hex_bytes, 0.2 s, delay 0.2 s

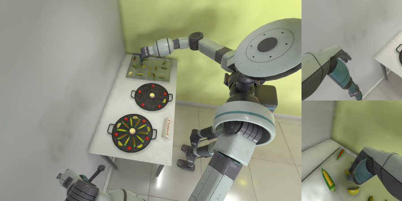R -68 1040 1214, -12 99 2, 4 -1 100, 1, tips 21 41 154, 24 70 155, 9 54 93. L -301 775 70, 0 100 0, 93 0 -37, 119, tips 21 13 152, 30 -130 154, 6 -130 154. Base. Camera 1925, 3 82 57, 100 -3 0

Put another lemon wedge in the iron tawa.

80D7F67528057FF7F2FFE80680E8038057F28028008047D9800800800800800800000800800800800800800800800800800800800
